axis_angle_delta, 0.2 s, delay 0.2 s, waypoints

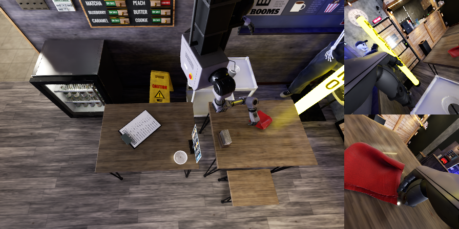R 441 -336 758, -6 -7 -100, 15 -99 6, 0, tips 15 47 119, 21 55 123, 5 53 123, -11 54 122, -30 55 110. L 579 301 1164, 26 -27 -93, -66 66 -37, 94, tips 15 8 124, 25 -101 125, 5 -102 126, -16 -101 122, -39 -98 105. Base. Camera -472 -681 2200, 17 41 -90, 93 -36 2

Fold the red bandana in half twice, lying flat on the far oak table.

right position: 0.0 0.0 0.8; rotation: 0.40 -0.10 -0.91 0.4; thumb: 0.0 -0.7 0.5; index: 0.0 0.0 0.2; middle: 0.0 -0.2 0.2; ring: 0.1 -0.6 0.0; little: 0.1 -0.6 0.0
left position: 0.0 0.0 0.0; rotation: 0.02 -0.42 0.91 0.9; gripper: 9.4; thumb: 0.0 -0.1 0.0; index: 0.0 0.0 0.0; middle: 0.0 0.0 -0.1; ring: 0.0 0.0 0.0; little: 0.0 -0.1 -0.1
base: 0.0 0.0 0.1
